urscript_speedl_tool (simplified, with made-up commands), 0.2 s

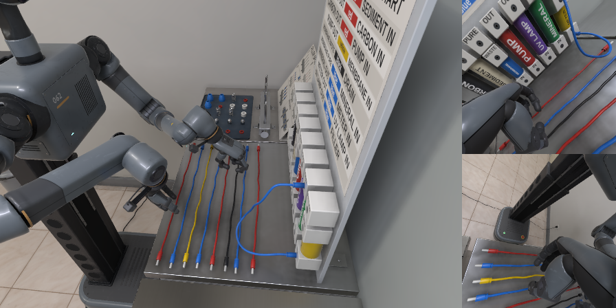R -192 638 495, 44 90 -2, -67 35 65, 30, tips 17 23 123, 26 70 125, 6 69 124, -15 70 121. L -16 696 697, 1 100 5, -98 0 19, 10, tips 17 -28 108, 26 -65 109, 6 -44 75, -13 -40 67. Base. Camera 791, -2 67 74, 100 3 0

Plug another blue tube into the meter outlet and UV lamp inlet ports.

right: speedl(in_tool([0.000, 0.009, -0.001, -0.03, 0.03, 0.13]), a=5)
right: rq_move(176)
right: set_thumb([0.000, 0.000, 0.000])
right: set_index([0.000, 0.000, 0.000])
right: set_middle([0.000, 0.000, 0.000])
right: set_ring([0.000, 0.000, 0.000])
left: speedl(in_tool([-0.032, -0.125, 0.152, -0.07, 0.14, -0.31]), a=5)
left: rq_move(229)
left: set_thumb([0.000, 0.000, 0.000])
left: set_index([0.000, 0.000, 0.000])
left: set_middle([0.000, 0.000, 0.000])
left: set_ring([0.000, 0.000, 0.000])
set_base([0.000, 0.000, 0.00])
